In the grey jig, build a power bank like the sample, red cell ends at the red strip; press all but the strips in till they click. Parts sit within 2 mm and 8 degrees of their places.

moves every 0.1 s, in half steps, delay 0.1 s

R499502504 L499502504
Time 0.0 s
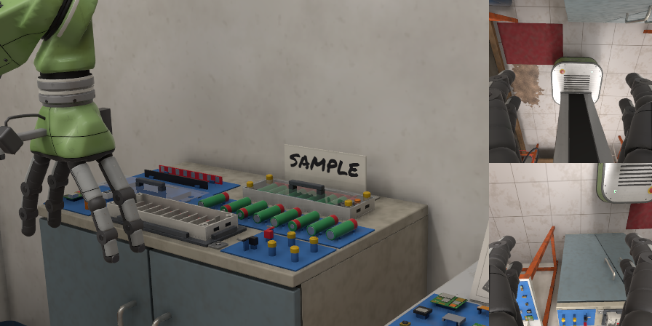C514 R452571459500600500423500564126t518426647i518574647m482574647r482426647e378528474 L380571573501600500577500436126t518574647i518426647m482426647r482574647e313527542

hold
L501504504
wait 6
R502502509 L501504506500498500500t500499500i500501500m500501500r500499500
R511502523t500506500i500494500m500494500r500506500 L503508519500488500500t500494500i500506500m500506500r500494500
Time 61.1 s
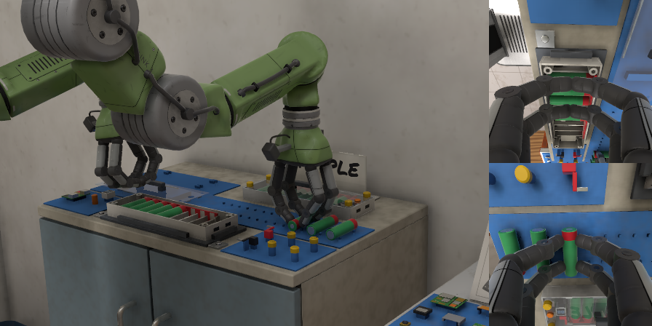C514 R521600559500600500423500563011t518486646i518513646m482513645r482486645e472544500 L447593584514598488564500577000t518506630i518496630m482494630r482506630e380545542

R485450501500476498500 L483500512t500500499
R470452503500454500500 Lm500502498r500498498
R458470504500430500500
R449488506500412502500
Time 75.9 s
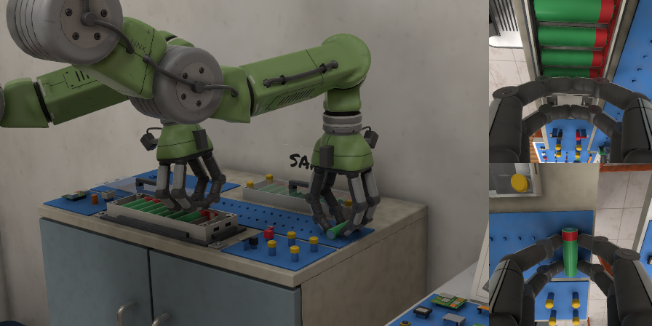C514 R536601547500600500577500436015t518484647i518515647m482515647r482484647e477535497 L476596560513599490561500579000t518508629i518494629m482493630r482507630e395546544

Rt500508497i500488495m500490496r500510496 L418484566499440506500t500505501i500493501
Rt500513495i500483493m500485493r500516493 L410496575500434510500
Rm500485493r500516493 L407500578500430510500
R498496500 L407500578500428510500
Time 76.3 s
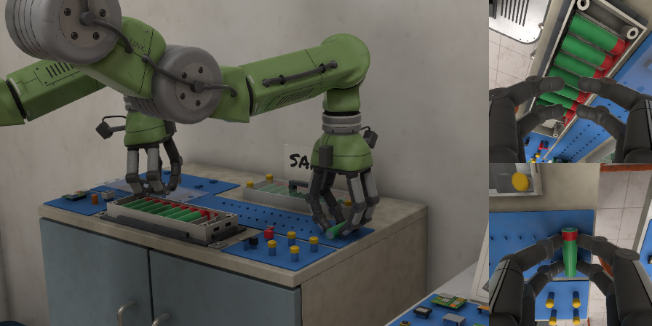C514 R535601547500600500577500436012t518486646i518514646m482514646r482485646e477535497 L458594574512599495520503598013t518515631i518486630m482486631r482515631e385547543

R498480500 L409500579500430510500
R494462501 L409500579500430510500
R472448504 L407500578501428513500
R444448509 L407500578501430513500
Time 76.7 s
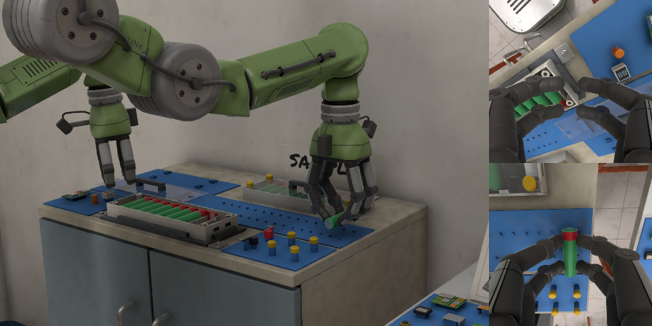C514 R534595547500600500577500436012t518486646i518514646m482513646r482485646e476534497 L438594592508600498467504594013t518515631i518485630m482485631r482515631e379547541

R414466516 L412500573500434510500
R392488521 L420502565500440508500
R383498523 L443512546502458507500
R383500523 L469518525502476507500
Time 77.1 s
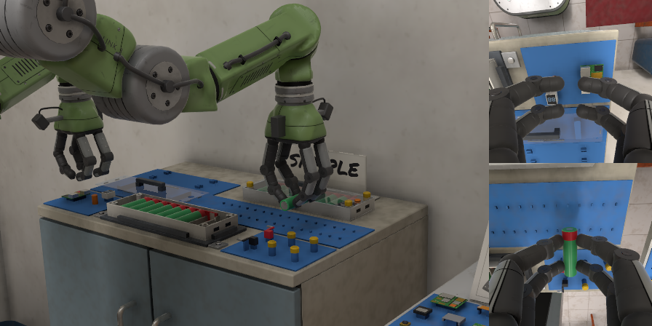C514 R515589551501600500577500436012t518486646i518514646m482513646r482485646e467534493 L420594606502600500428502569013t518515631i518485630m482485631r482515631e378547543

R384502521 L487514509501490504500
R384502519
R390500518 L500500498
R401502517
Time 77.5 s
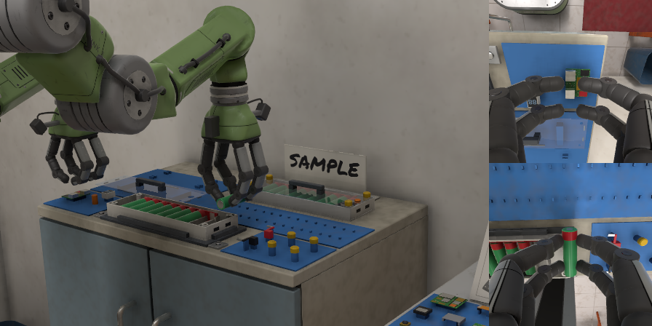C514 R490589556501600500577499436012t518486646i518514646m482513646r482485646e458536487 L418597609500600500423500564013t518515631i518485630m482485631r482515631e379548544

R434514510
R464524506
R485518502
hold
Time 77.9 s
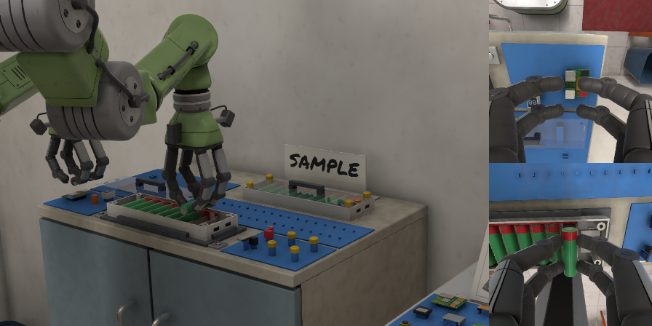C514 R478593558500600499577499436012t518486646i518514646m482513646r482485646e455538485 L418597609500600500423500564013t518515631i518485630m482485631r482515631e379548544

hold
hold
hold
hold
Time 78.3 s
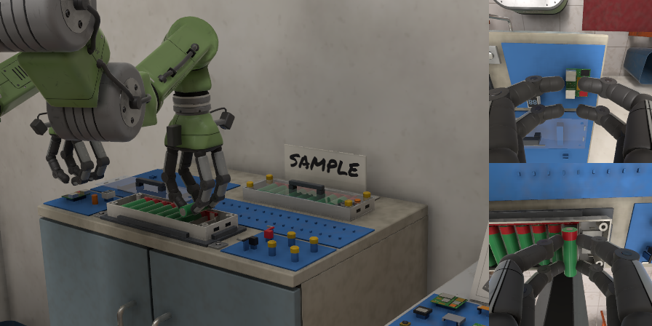C514 R478593558500600500577500436012t518486646i518514646m482513646r482485646e455538485 L418597609500600500423500564013t518515631i518485630m482485631r482515631e379548544

L499498498
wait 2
R500504498500498500500 L499508498
R503510497 L497516497
R503512497500498500500 L497520497
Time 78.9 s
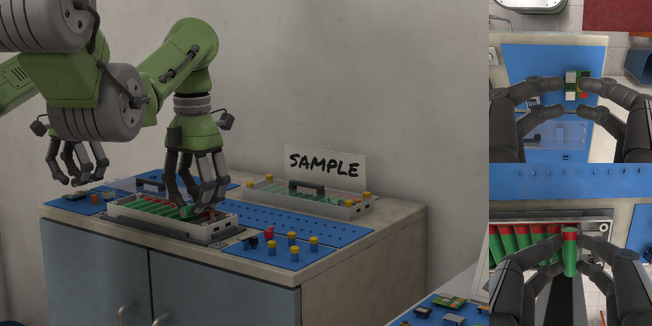C514 R478594558500600500578500437012t518486646i518514646m482513646r482485646e455538485 L418598608500600500423500564013t518515631i518485630m482485631r482515631e378548544

R500510498 L499518498
R498508500 L500514498
R498506500 L500508500
L499504498
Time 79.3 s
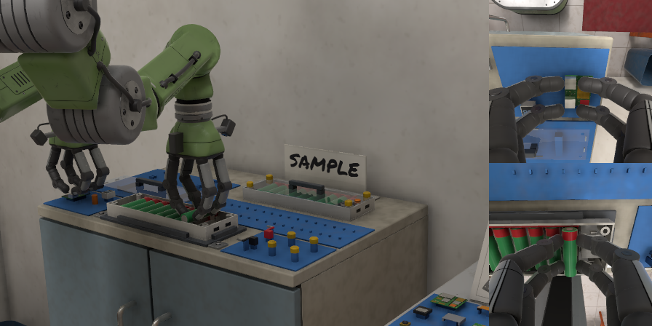C514 R478596558500600499578500437012t518486646i518514646m482513646r482485646e455539485 L418602608500600500423500564013t518515631i518485630m482485631r482515631e378549543

hold
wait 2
Rt500505498i500492497m500493497r500508497
Rt499500500i500499500m500499500r500501500
Rt500499500i500501500m500501500r500499500
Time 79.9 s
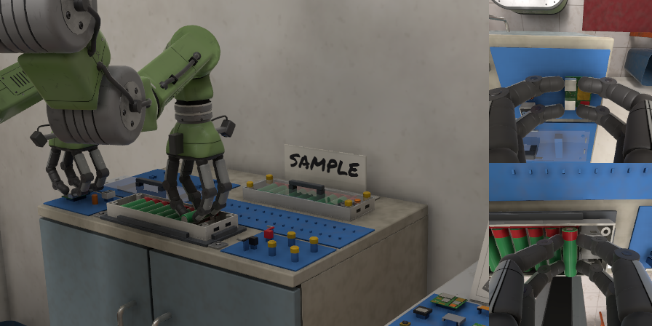C514 R478596558500600500578500437012t518486646i518514646m482514646r482485646e455539485 L418602608500600500423500564013t518515631i518485630m482485631r482515631e378549543

Rt500498500i500501500m500501500r500498500
hold
hold
Rr500501500
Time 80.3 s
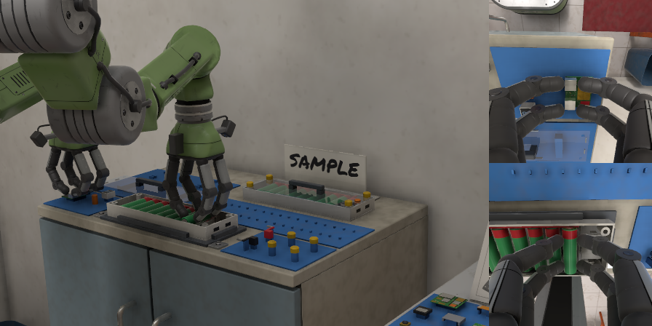C514 R478596558500600500578500437015t518485646i518515647m482515646r482483646e455539485 L418602608500600500423500564013t518515631i518485630m482485631r482515631e378549543

Rt500498501r500501500
hold
Rt500497501
hold
R499494498t500503501i500495500m500495500r500504501
R498486500500502500500
R498484500t500505500i500495500r500504500
R498488500t500506500i500494500m500495500r500506500
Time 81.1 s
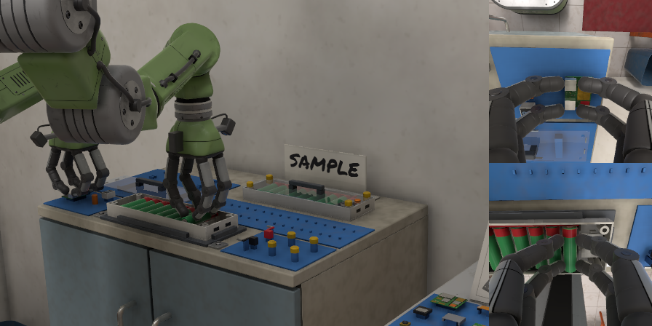C514 R478595558500600500578500437010t518486647i518513647m482512647r482486647e455539485 L418602608500600500423500564013t518515631i518485630m482485631r482515631e378549543

Rt500506500i500495500m500495500r500506500
R500504498t500505500i500494500m500495500
R500510498t500501499i500498499m500499499r500502499
R500512498t500507497i500490496m500491496r500510496
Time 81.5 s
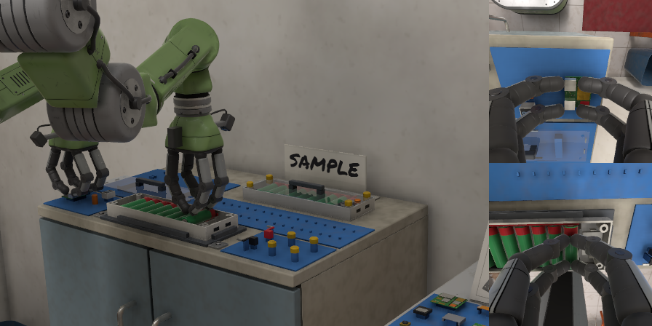C514 R478594558500600500577500437000t518493647i518507647m482507647r482492647e455539485 L417602608500600500423500564013t518515631i518485630m482485631r482515631e378549543

R499514498
R499516498t500506498i500490496r500509496
R499516498t500502500i500493498m500496499r500506498
Rt500502499i500493497
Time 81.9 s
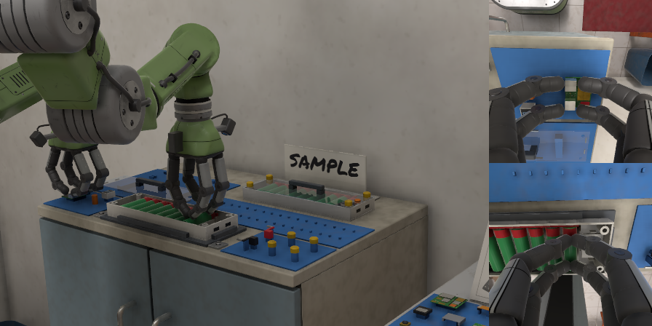C514 R478596558500600500577500436000t518495646i518508647m482506646r482493647e455539485 L417602608500600500423500564013t518515631i518485630m482485631r482515631e378549543

R499508498500500500500t500504498i500490496m500493497r500509496
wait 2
R499490498t500503498i500491496m500494498r500508497 Lt500494500i500505500m500505500r500495500
R501472496500504502500t500498499i500497497m500500499r500502498
R520462486501522506500t500493500i500505499m500506500r500494500 Lt500494500m500505500r500495500
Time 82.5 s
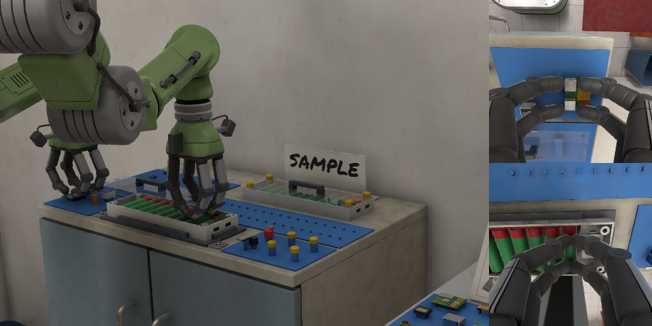C514 R478596558500600499577500436000t518495646i518507647m482506646r482494646e455539485 L417602608500600500423500564012t518514631i518486630m482486631r482515631e378549543

R542466471500546510500t500492501i500508501m500508501r500492501 Lt500501500i500501500m500501500r500495500
R560476457498566516500i500508501r500493501 Lt500499498i500503498m500503498r500497498
R570488449497578520500i500505501 Lt500497497i500507496m500507496r500494496
R574494448497584520500 Lt500495497i500509495m500510494r500491494
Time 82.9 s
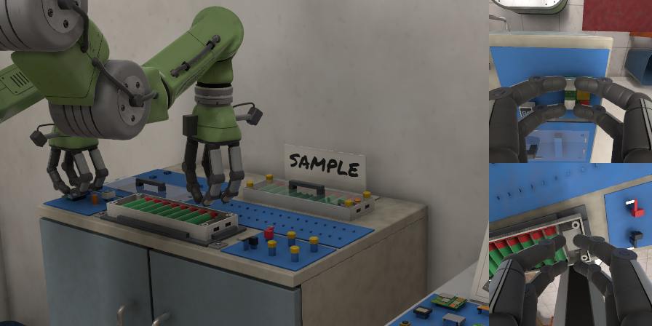C514 R486589553492600501553505415010t518487647i518512647m482512646r482487647e456537485 L417602608500600500423500564007t518511631i518488631m482488632r482511632e378549543

R576494449497586520500m500501500 L500496500
R576494449497584520500 L500480500t500495497
R574494448497582520500 L503464495
R568494451498576518500 L525460475
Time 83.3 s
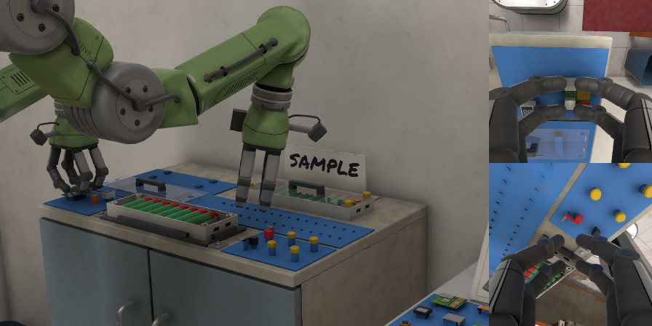C514 R503587542478597509490507401013t518486647i518514647m482514647r482486647e461538484 L418601608500600500423500564007t518511631i518488631m482488631r482511631e378549543

R560494455496568516500 L551466453
R543496465497552512500 L573480436
R529498476498534508500 L586494426
R513498489499516504500 L589498423
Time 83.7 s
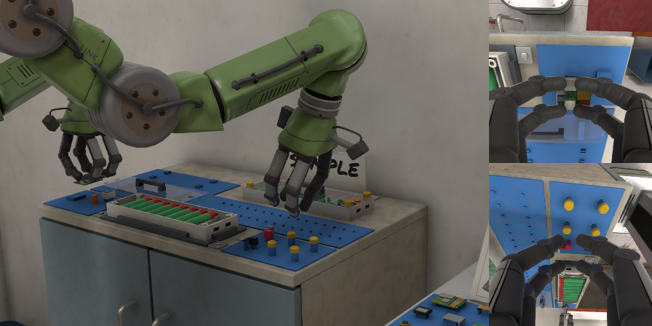C514 R516586533473594521442502418013t518486647i518514647m482514647r482486647e466539483 L428594600499600501423499564007t518511631i518488631m482488631r482511631e379548542

L589498423
L589500423
L589500423
L589500421
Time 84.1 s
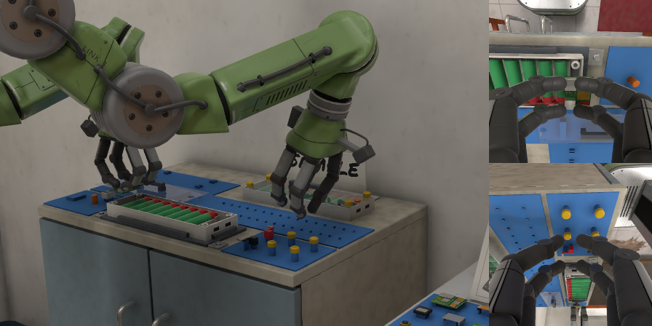C514 R518586532473594522436500423013t518486647i518514647m482514647r482486647e466539483 L448594583499600501423498564007t518511631i518488631m482488631r482511631e384548543

L589498421
L589498421
L589498423
L586498428
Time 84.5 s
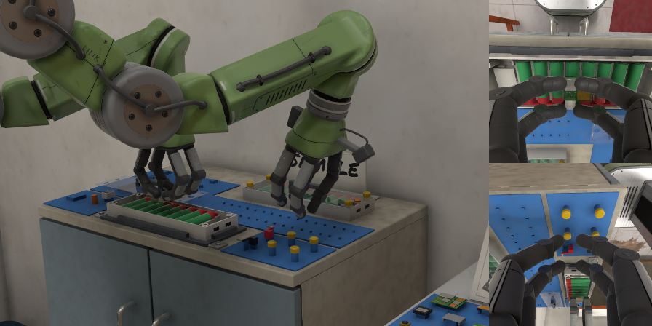C514 R518586532473594522437500423013t518486647i518514647m482514647r482486647e466539483 L468594566499600501423498564007t518511631i518488631m482488631r482511631e396547544

L575500436
L553506453
L529512474
L511510490
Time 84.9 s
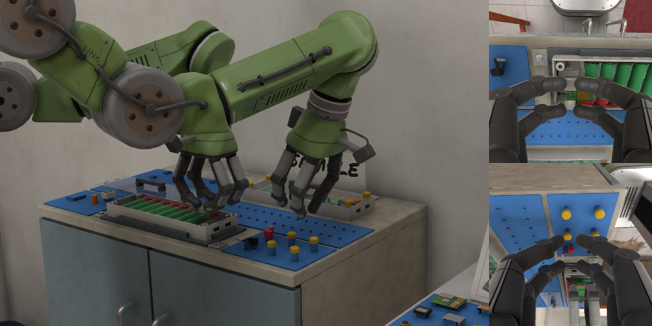C514 R518586532473594522437500423013t518486647i518514647m482514647r482486647e466539483 L484595552499600501423498564007t518511631i518488631m482488631r482511631e409544542

hold
hold
hold
hold
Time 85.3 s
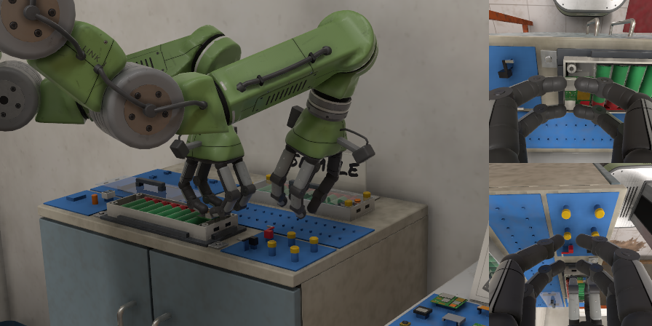C514 R518586532473594522437500423013t518486647i518514647m482514647r482486647e466539483 L486596551499600500423499564007t518511631i518488631m482488631r482511631e410544542

hold
hold
hold
L496498501
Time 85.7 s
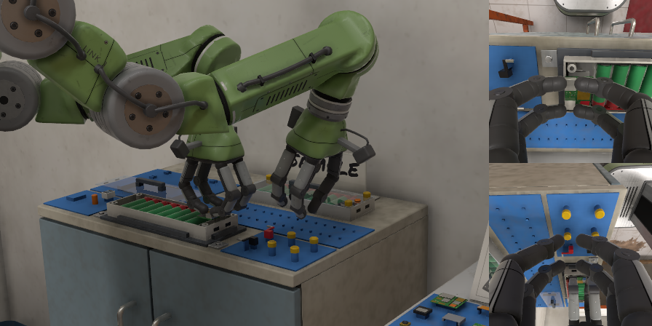C514 R518586532473594522437500423013t518486647i518514647m482514647r482486647e466539483 L486596551499600500423499564007t518511631i518488631m482488631r482511631e410544542

hold
hold
L498500500
L498502500
L496506501
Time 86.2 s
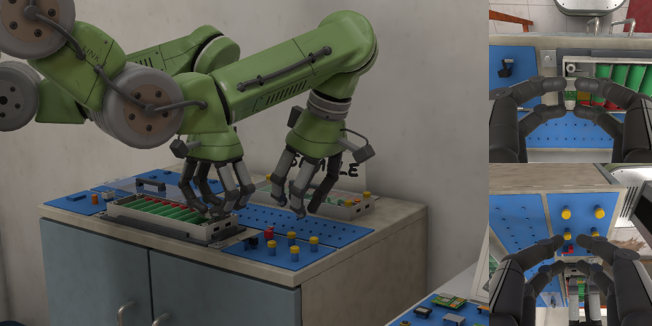C514 R518586532473594522437500423013t518486647i518514647m482514647r482486647e466539483 L486596551500600500423500564007t518511631i518488631m482488631r482511631e410544542

L496510501
L496512499
L498510500
L498508500
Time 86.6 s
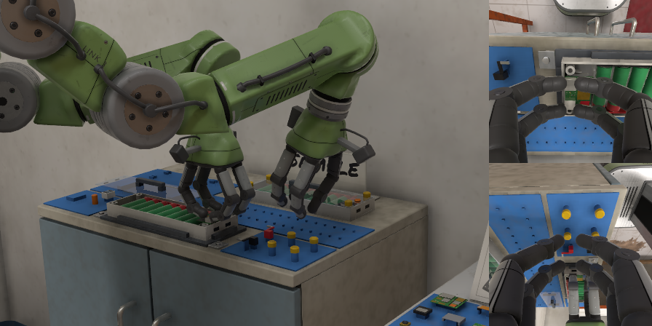C514 R518586532473594522437500423013t518486647i518514647m482514647r482486647e466539483 L485598551499600500423499564007t518511631i518488631m482488631r482511631e410544542

hold
hold
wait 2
Rt500504500i500497500m500497500r500503500 Lt500496497i500507496m500507497r500493496
Rt500506500i500495500m500495500r500505500 Lt500499499i500502499m500502499r500498499
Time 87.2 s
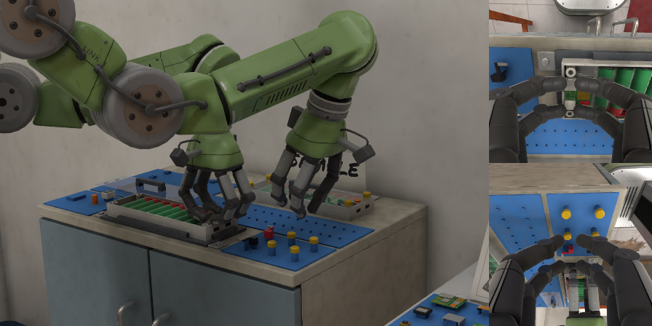C514 R518586532473594522437500423013t518486647i518514647m482514647r482486647e466539483 L486599551500600500423500564007t518511631i518488631m482488631r482512631e409545542

Ri500495500m500495500r500505500 L496496501t500501500i500499500m500499500r500501500
Rt500506500i500494500m500495500r500505500 L496490501t500502500
Rt500505500i500494500m500495500r500505500 L495476503500502498500t500502500i500497500m500497500r500503500
R496498501i500495500m500495500r500505500 L489466510500508498500t500505500i500494500m500494500r500506500
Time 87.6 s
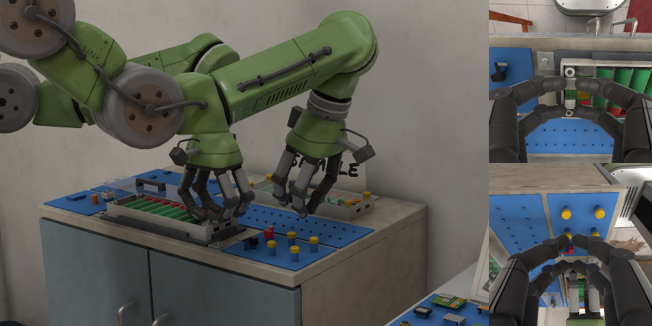C514 R518586532473594522437500423002t518492647i518509647m482509647r482490647e466539483 L485599551500600500423500564008t518512631i518488631m482488631r482512631e409545542

R481500510t500504498i500494498m500495498r500506498 L460474538501534496500t500505500m500494500r500506500
R462502522t500506497i500493496m500494497r500506497 L432490568499560494500i500496500
R437502540t500505498i500494497m500494498 L414500584500574492500t500502500
R415506553t500505498i500493497m500494498r500506498 L408500591502578490500
